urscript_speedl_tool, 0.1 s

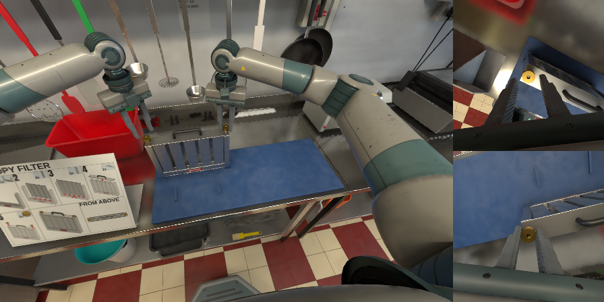R -1 464 525, 0 100 0, -98 0 19, 27. L -292 430 468, 0 100 1, 69 0 72, 42. Base. Head -12 49. Camera 710, 0 75 66, 100 0 0

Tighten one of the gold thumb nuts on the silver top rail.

speedl(in_tool([0.000, 0.001, 0.008, 0.00, 0.00, 0.00]), a=5) # right
rq_move(255) # right
speedl(in_tool([0.004, -0.002, 0.083, 0.00, 0.00, 0.00]), a=5) # left
rq_move(171) # left
set_base([0.000, 0.000, 0.00])
set_head([0.00, 0.00])
